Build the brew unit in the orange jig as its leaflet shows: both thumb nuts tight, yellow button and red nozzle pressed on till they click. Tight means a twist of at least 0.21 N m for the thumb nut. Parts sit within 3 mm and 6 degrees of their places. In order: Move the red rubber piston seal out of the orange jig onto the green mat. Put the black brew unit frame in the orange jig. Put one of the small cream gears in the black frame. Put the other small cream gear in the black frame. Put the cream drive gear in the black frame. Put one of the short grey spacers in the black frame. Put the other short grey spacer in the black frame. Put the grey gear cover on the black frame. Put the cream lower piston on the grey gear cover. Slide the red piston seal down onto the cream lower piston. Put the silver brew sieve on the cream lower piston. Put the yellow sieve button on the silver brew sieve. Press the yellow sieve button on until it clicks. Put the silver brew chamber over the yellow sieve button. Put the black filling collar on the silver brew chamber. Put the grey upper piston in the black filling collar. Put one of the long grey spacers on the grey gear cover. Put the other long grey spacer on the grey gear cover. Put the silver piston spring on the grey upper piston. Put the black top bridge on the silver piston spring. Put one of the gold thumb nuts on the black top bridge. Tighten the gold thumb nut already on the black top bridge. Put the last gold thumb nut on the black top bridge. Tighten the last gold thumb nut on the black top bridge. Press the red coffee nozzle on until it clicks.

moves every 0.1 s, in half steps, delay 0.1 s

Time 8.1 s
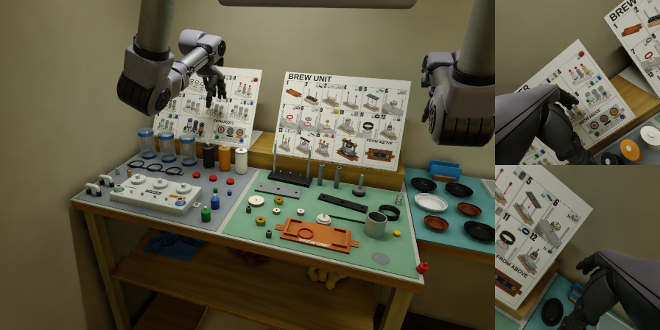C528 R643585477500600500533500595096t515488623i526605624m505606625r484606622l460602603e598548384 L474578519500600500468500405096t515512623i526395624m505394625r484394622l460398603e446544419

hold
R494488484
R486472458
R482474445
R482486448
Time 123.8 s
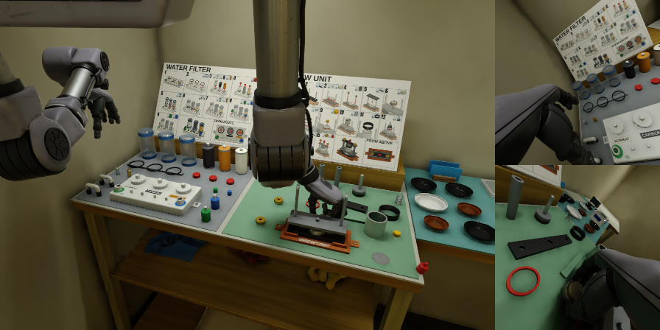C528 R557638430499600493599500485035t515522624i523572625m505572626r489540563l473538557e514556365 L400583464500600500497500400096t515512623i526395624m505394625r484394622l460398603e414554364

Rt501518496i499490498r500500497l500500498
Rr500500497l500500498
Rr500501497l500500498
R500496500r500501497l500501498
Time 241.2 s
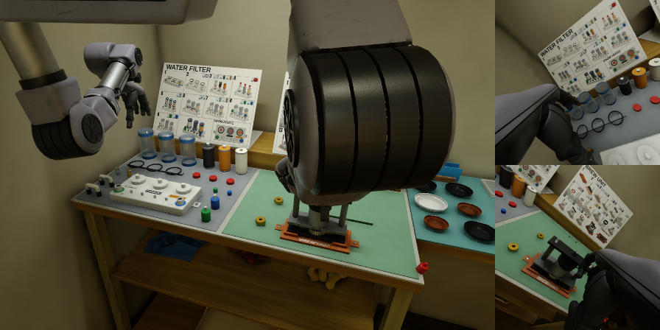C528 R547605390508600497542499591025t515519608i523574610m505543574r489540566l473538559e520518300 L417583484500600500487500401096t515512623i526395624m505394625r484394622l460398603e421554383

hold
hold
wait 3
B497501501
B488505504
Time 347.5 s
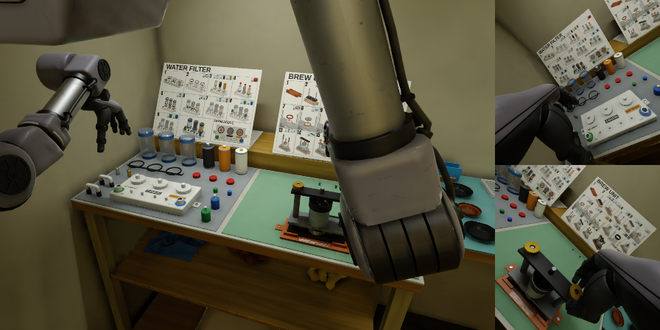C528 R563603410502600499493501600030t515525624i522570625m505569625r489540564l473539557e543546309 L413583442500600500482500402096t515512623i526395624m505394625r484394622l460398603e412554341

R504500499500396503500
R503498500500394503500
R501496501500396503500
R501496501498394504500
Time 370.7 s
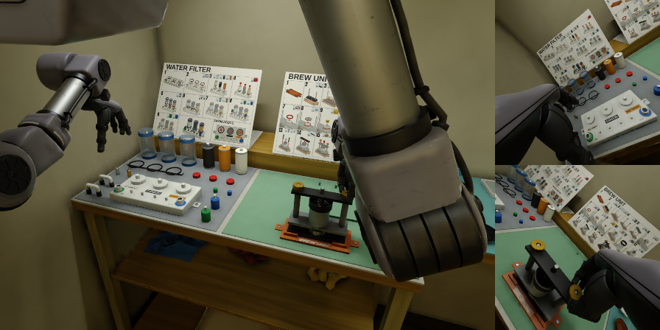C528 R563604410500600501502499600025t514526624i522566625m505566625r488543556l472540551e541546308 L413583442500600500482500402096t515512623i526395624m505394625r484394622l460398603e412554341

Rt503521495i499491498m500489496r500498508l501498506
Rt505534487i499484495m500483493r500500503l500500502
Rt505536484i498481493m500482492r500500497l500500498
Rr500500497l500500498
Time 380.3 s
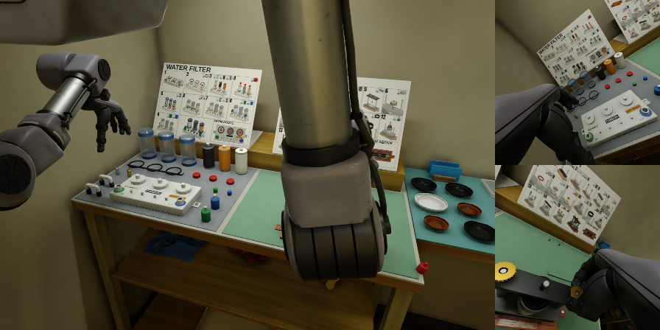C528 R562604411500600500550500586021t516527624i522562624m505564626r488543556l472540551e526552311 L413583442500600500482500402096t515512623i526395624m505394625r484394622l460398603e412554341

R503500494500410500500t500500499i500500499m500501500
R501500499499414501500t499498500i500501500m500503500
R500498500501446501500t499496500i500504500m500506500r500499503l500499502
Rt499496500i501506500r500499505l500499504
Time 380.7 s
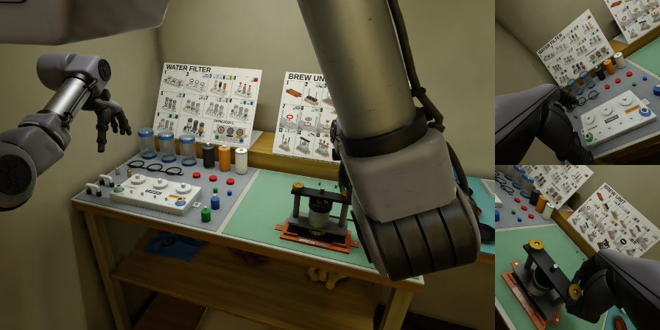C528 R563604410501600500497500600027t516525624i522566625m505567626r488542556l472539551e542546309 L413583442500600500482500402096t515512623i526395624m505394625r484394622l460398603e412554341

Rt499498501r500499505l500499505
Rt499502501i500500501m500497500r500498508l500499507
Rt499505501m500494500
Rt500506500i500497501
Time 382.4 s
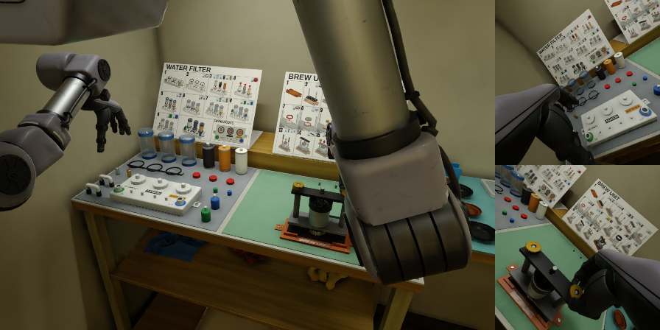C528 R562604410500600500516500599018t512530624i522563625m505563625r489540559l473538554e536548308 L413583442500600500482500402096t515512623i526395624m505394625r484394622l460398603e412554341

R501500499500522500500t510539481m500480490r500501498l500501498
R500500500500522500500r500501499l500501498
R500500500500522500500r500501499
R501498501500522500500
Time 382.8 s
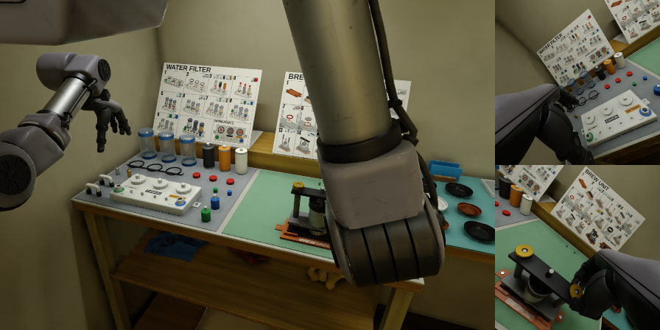C528 R562604410500600500531500595017t510530624i522563625m505563625r488541557l472539552e532550309 L413583442500600500482500402096t515512623i526395624m505394625r484394622l460398603e412554341

R501498501499522499500t513538481i498481492r500501499l500501499
hold
R500500500500506500500
Rt515539482
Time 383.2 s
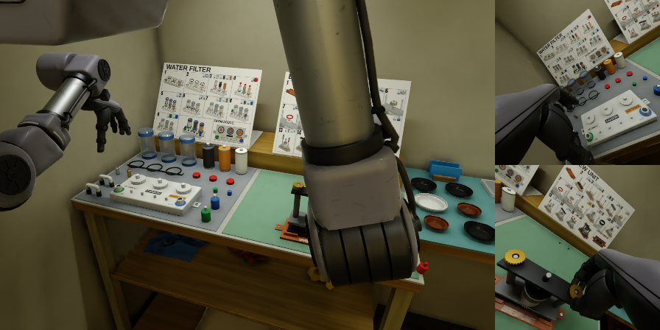C528 R563604410500600500542500591017t509530624i522562625m505562625r488543556l472540551e529551310 L413583442500600500482500402096t515512623i526395624m505394625r484394622l460398603e412554341

hold
Rt512530488i499486495m500485493
Rt504511497i500495498m500495498
R500500500500496500500t499500500i500501500m500501500
R500500500500462500500t500499500
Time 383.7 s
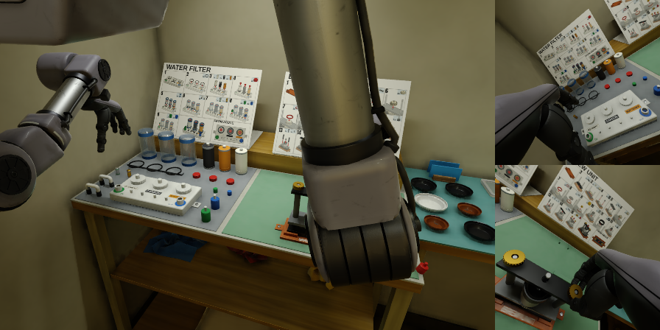C528 R563604410500600500541500591020t508529624i522563625m505563625r488543556l472540551e529551310 L413583442500600500482500402096t515512623i526395624m505394625r484394622l460398603e412554341

R500500500500434500500i500501500
R501498499500450500500t501500500m500501500
Rt500498500i500502500m500503500
Rt502494500i501506500m500506500r500499503l500499502
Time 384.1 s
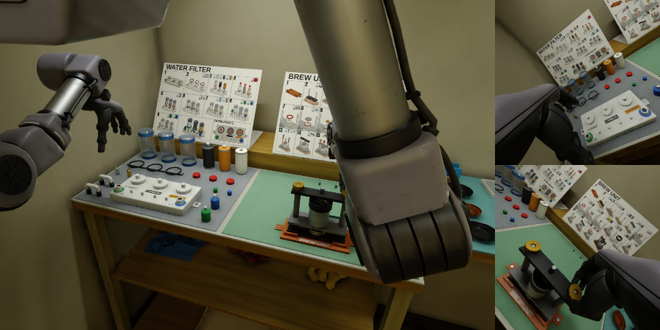C528 R563604410500600500509500600024t509527624i522566625m505565625r488543556l472540551e539547308 L413583442500600500482500402096t515512623i526395624m505394625r484394622l460398603e412554341

Rt506502500i500501500m500498500r500497511l501497509
Rt506502500i500501500m500495500
Rt503502500i500501500
Rt501501500i500501500m500499500
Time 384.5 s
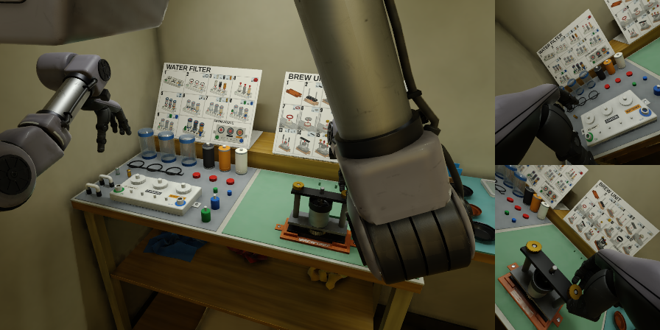C528 R563604410500600500510500600025t515526624i522569625m505564626r489540566l473537560e539547308 L413583442500600500482500402096t515512623i526395624m505394625r484394622l460398603e412554341

Rt501512497i500494499m500495497r500501499l500501499
Rt502520495i499490498m500491496r500500497l500500497
Rt502518495
R499500501500508500500t502518494i499493498m500490496r500500497l500500497
R499500501500516500500t503522492i499491497m500488495r500500497
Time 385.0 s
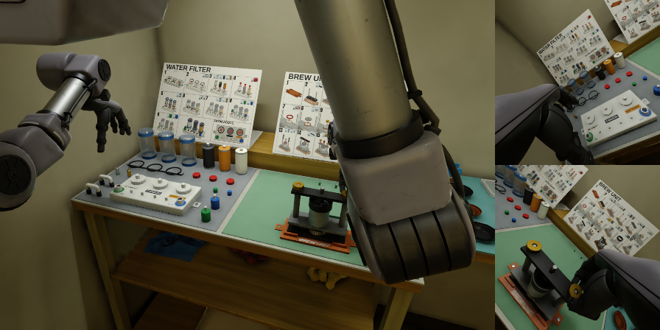C528 R563604410500600500510500599020t515530624i522565625m505563625r489540564l473537557e538548308 L413583442500600500482500402096t515512623i526395624m505394625r484394622l460398603e412554341

R499500501500520500500t503525490i499489496m500486494r500500497l500500498
R500500503500522500500t505529488i499487496m500485493r500500497l500500498
R500500503500524500500t506532486i499486495m500483492r500501497l500501498
R501498501500522500500t508535484i499484495m500481491r500501497l500501498
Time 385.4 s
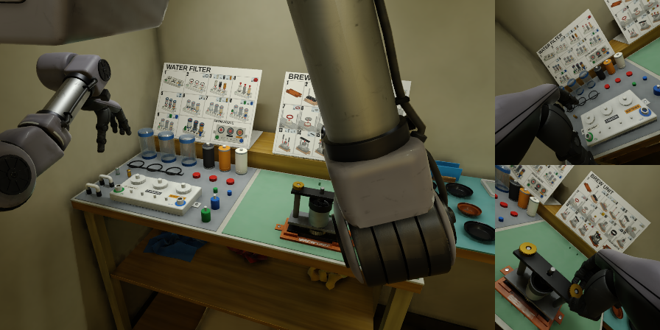C528 R563604410500600500525500597018t512531623i522564624m505563625r489540560l473537554e534550309 L413583442500600500482500402096t515512623i526395624m505394625r484394622l460398603e412554341

R500500500500522500500l500501498
R500500500500522500500t510535484i499485495r500501498
R500500500500522500500l500501499
R501500501500522497500
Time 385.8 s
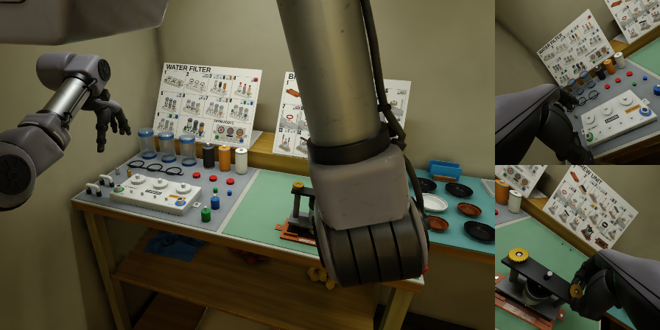C528 R562604410499600500541500591018t510531623i522563624m505563625r488541557l473539552e529551310 L413583442500600500482500402096t515512623i526395624m505394625r484394622l460398603e412554341

R501500501499522499500t513535484r500501499l500501499
R501498501500522500500
R501498501500514500500t514536483
hold
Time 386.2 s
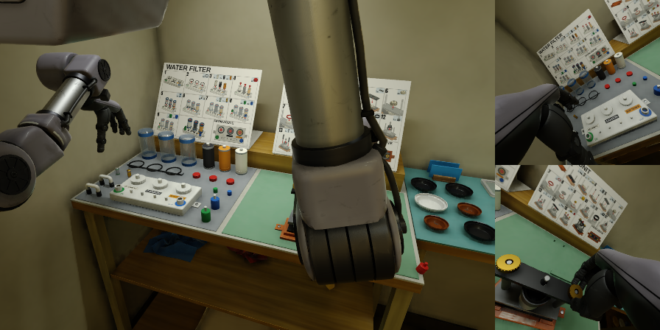C528 R562604410500600500554500584018t509531623i522563624m505563625r488543556l472540551e525553311 L413583442500600500482500402096t515512623i526395624m505394625r484394622l460398603e412554341

hold
R500500500t508519494i499493498m500490496
R500500500500498500500t499500500i500499500m500499500
R500500500500466500500t500499500i500501500m500501500
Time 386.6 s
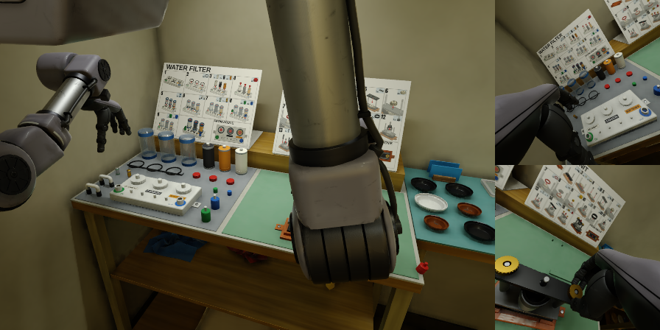C528 R562604410500600500553500585019t508529624i522563624m505564625r488543555l472540551e526552311 L413583442500600500482500402096t515512623i526395624m505394625r484394622l460398603e412554341

R501500499500430500500
R501500499500414500500t501500500i500501500m500501500
R500498500500416500500i500501500m500501500
R500498500501448501500t500496500i500504500m500505500r500500501
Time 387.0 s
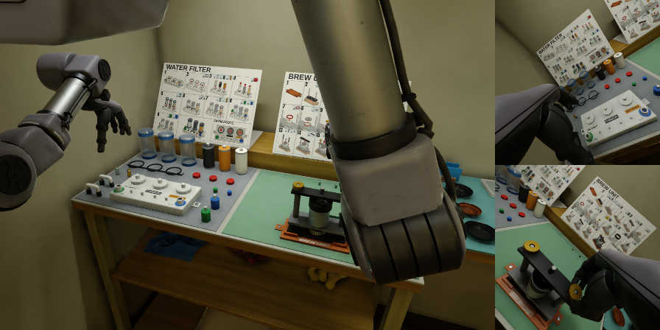C528 R563604410501600500498500600024t509527624i522566625m505565625r488543555l472540551e541546309 L413583442500600500482500402096t515512623i526395624m505394625r484394622l460398603e412554341

R500498500501480501500t503495500i501507500m500506500r500498505l500499504
Rt505496500m500504500r500499505
Rt506503500i500499500m500498500r500498509l501498508
Rt503506500m500495500
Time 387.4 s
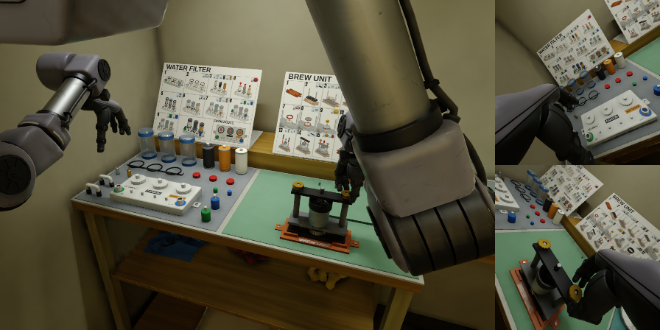C528 R563603410501600500490500599032t514523624i523571625m505570625r489541562l473538556e544545309 L413583442500600500482500402096t515512623i526395624m505394625r484394622l460398603e412554341

Rt501505500m500495500
Rt500504500i500497500m500495500
Rt500498500m500495500
Ri500497501m500499500
Ri500497500m500501499
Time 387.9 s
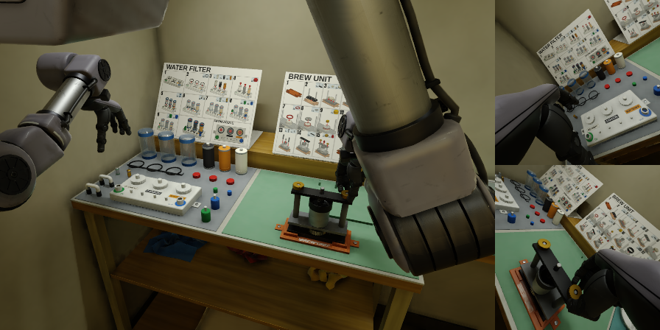C528 R563603410500600500490500599025t515525624i522566625m505564626r489540566l473537560e544545309 L413583442500600500482500402096t515512623i526395624m505394625r484394622l460398603e412554341

Ri500496500
Ri500495500
Rt501501500i500501500
Rt502515497i500494498m500493498r500500498l500500499
Rt503528491i499487495m500487495r500500497l500500497
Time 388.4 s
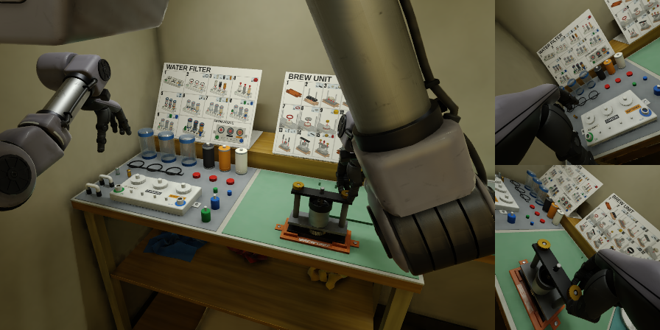C528 R563604410500600500490500599022t515527624i522564625m505564625r489540566l473537559e544545309 L413583442500600500482500402096t515512623i526395624m505394625r484394622l460398603e412554341

R501500499500502500500t502523493i499489496m500489496r500500497
R500500500500510500500t502522492i499489496r500500497l500500497
R500500500500518500500t502524491i499488496m500488495r500500497
R500500500500520500500r500500497l500500498
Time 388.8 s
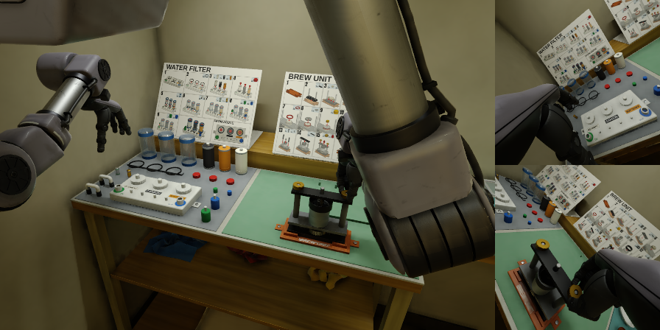C528 R562604410500600500497500600019t514529624i522563625m505564625r489540561l473537556e542546308 L413583442500600500482500402096t515512623i526395624m505394625r484394622l460398603e412554341

R501500501500520500500t504525491i499487496m500487495r500500497l500500498
R501500501500522500500t505529488i499486495m500485493r500501497l500501498
R503500500500522500500t507533486i499484494m500483492l500501498
R503500500500522500500t508534485i499483494r500501498l500501498
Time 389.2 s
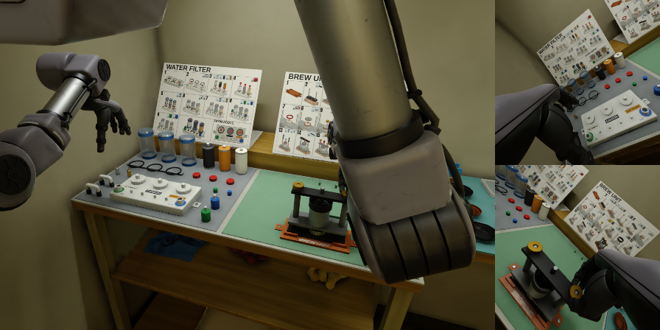C528 R562604410500600500512500599018t511530623i522562625m505564625r488541558l473538553e538548308 L413583442500600500482500402096t515512623i526395624m505394625r484394622l460398603e412554341

R503500500499522499500m500482492r500501498
R503500500499522499500t510534485r500501499l500501499
R503500500500522500500
R503500500500524500500t512534484r500501500l500501499
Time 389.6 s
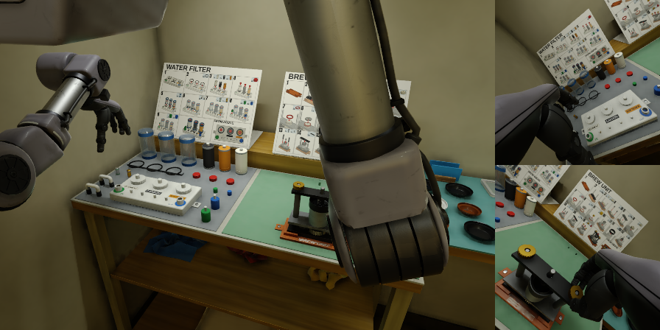C528 R562604410500600500528500596018t510530623i522562625m505563624r488542556l472539552e533550309 L413583442500600500482500402096t515512623i526395624m505394625r484394622l460398603e412554341

R503500500499522499500
R500500500500514500500
Rt513534484i499483492m500485492l500501500
hold
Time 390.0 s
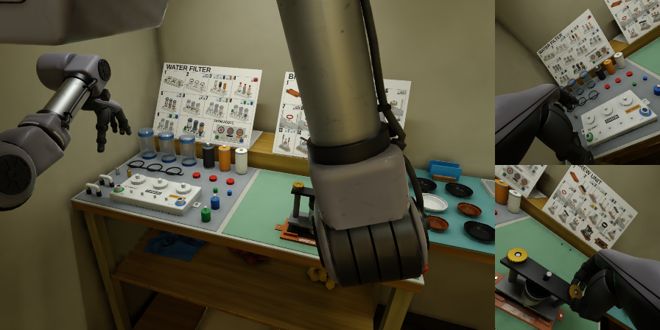C528 R563604410500600500537500593017t510530623i522562625m505562624r488543556l472540551e531551309 L413583442500600500482500402096t515512623i526395624m505394625r484394622l460398603e412554341

hold
Rt511526491i499487496m500488495
R499500501500496500500t504509498i500495499m500496499
R500500500500462500500t499500500i500500501m500500501
R499500499500430500500t500500499i500501500m500501500
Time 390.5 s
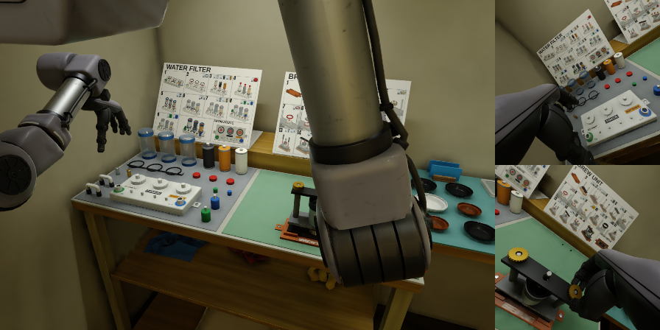C528 R563604410500600500525500597020t511528624i522564625m505562625r488543556l472541551e534549309 L413583442500600500482500402096t515512623i526395624m505394625r484394622l460398603e412554341

R501500499500448500500t500500499
R500500500500480500500i500500499m500501499
Rt500498500i500501500m500503500
Rt505503500i500498499m500499500r500497510l501497508
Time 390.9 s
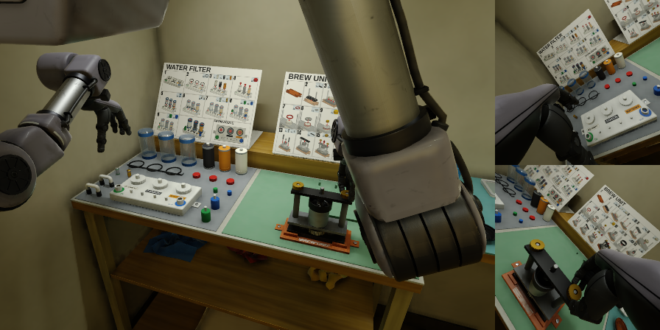C528 R563604410500600500502500600024t510527623i522566625m505565624r488543556l472541551e541547308 L413583442500600500482500402096t515512623i526395624m505394625r484394622l460398603e412554341

Rt506514498i499493499m500494499r500498507l501497506
Rt505517496i499491498m500492498r500500502l500499502
R500500500500508500500t502518495i499491497m500492497r500500497l500500498
R499502501500518500500t502521493i499488496m500491496r500500497l500500498
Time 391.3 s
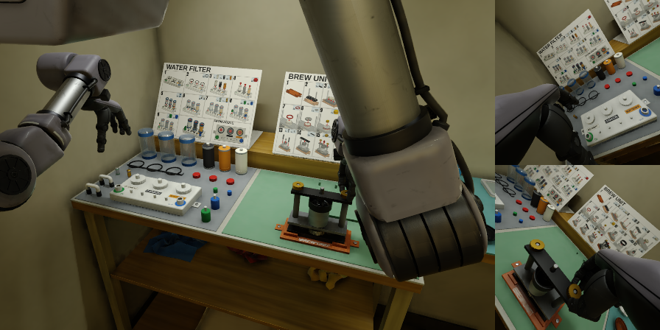C528 R563604410500600500505500600019t514529623i522565625m505562624r489541561l473538555e540547308 L413583442500600500482500402096t515512623i526395624m505394625r484394622l460398603e412554341

R497500500500522500500t503524492i499487496m500490496r500501497l500500498
R500500500500522500500t504526491i499487496m500489496r500501497l500501498
R500500500500522500500t506529488i499485495m500487494l500501498
R499500501500520500500t506528489m500488494r500501498l500501498
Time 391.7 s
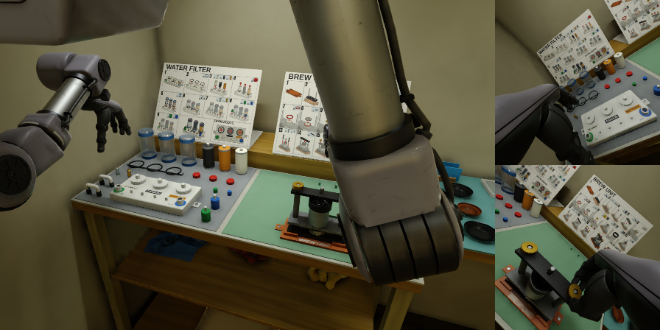C528 R563604410500600500523500597018t510530623i522564625m505562624r488541557l473539553e536549308 L413583442500600500482500402096t515512623i526395624m505394625r484394622l460398603e412554341

R499500501500522500500t506523492i499488496m500490495l500501498
R499500501500522500500t508526489i499486495m500488494
R500500500500522500500t509530487i499485494m500486493r500501499l500501499
R500500500500522500500t511533485i499483494m500484492
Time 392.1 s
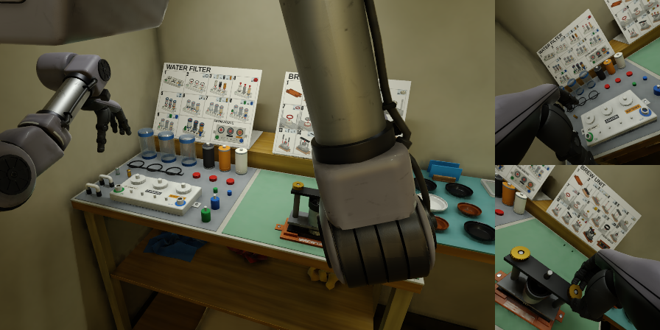C528 R563604410500600500536500593017t509531623i522563624m505562624r488543556l472540551e531551309 L413583442500600500482500402096t515512623i526395624m505394625r484394622l460398603e412554341

R500500500500522500500
R500500500500520500500
R500500500499514499500t513533485
hold
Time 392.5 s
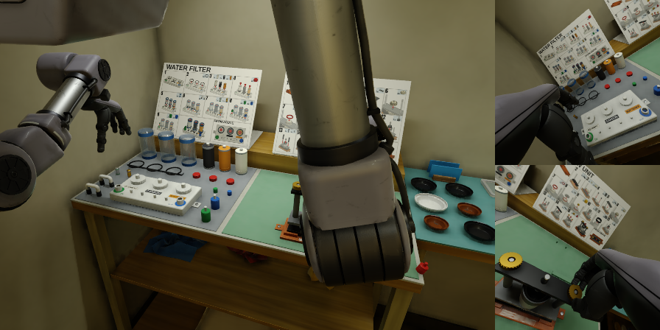C528 R563604410500600500548500588016t507531623i522562624m505562624r488543556l472540551e527552311 L413583442500600500482500402096t515512623i526395624m505394625r484394622l460398603e412554341

hold
R500500500
Rt515533485
Rt508518495i499492498m500492497
Rt499500500i500499500m500499500
Rt500499500i500501500m500501500
hold
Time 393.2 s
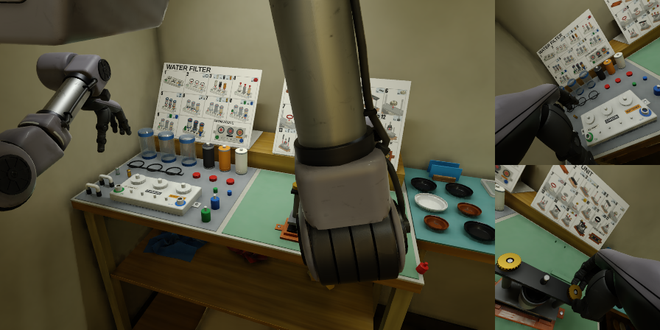C528 R563604410500600500549500587020t506529623i522564625m505563625r488543556l472540551e527552311 L413583442500600500482500402096t515512623i526395624m505394625r484394622l460398603e412554341

Rt501500500i500501500m500501500
Ri500501500m500501500
Rt501495500i500505500m500505500
Rt505492500i501508500m500507500r500498504l500499504
Rt507494501r500499505l501497505
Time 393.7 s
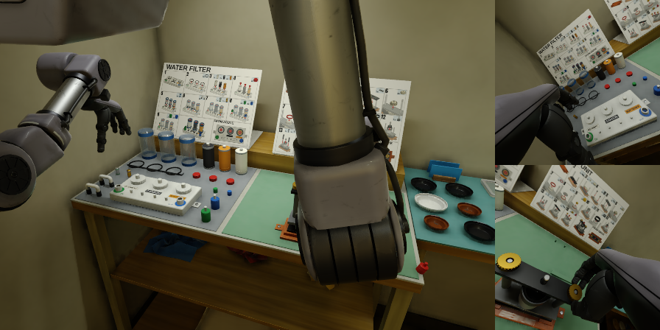C528 R563604410500600500549500587030t508524623i522569625m505569625r488543557l472540552e527552311 L413583442500600500482500402096t515512623i526395624m505394625r484394622l460398603e412554341

Ri500502500r500499505l501498506
Rt503500501r500499505l500499505
Rt502501501m500500501r500499505
Rr500499504
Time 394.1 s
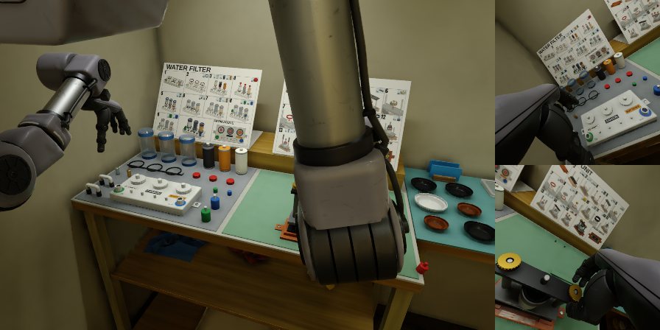C528 R563604410500600500549500587035t514522624i523571625m505572625r489541564l473538559e527552311 L413583442500600500482500402096t515512623i526395624m505394625r484394622l460398603e412554341

hold
hold
R510474493501500501500
R526454484501500504500t500502500m500498500
R551482470501500507500t500503499
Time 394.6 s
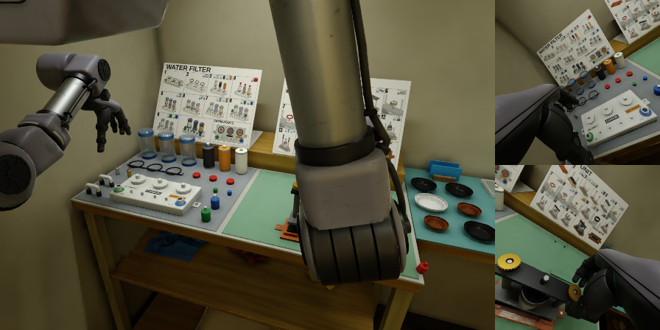C528 R564600409499600501549500587034t515523625i523571625m505571626r489540566l473538559e532550308 L413583442500600500482500402096t515512623i526395624m505394625r484394622l460398603e412554341

R570522460502500509500t501507499i500498500m500496499r500500499
R575544455504500510500t500501500m500499500r500500501
R575546455504500510500t500502500i500499500m500499499r500499500
R577548454504500510500t500497500m500501500r500500501
